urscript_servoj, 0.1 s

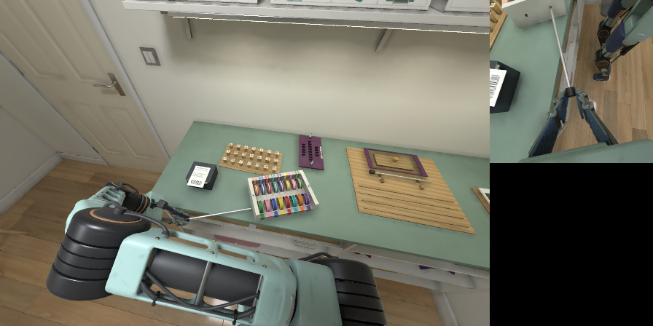R joints -95 70 -31 73 13 68 137, 213 459 851, 19 -46 -87, -93 -37 0, 21. Torso joints 432. Base. Camera -6 151 1563, 62 13 -78, 20 -98 0
servoj([-1.6630, 1.2130, -0.5426, 1.2664, 0.2308, 1.1867, 2.3888])
rq_move(217)
set_torso([0.432])
set_base([0.000, 0.000, 0.0000])

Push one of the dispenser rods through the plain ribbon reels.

servoj([-1.6648, 1.2004, -0.5448, 1.2972, 0.2284, 1.1699, 2.3810])
rq_move(255)
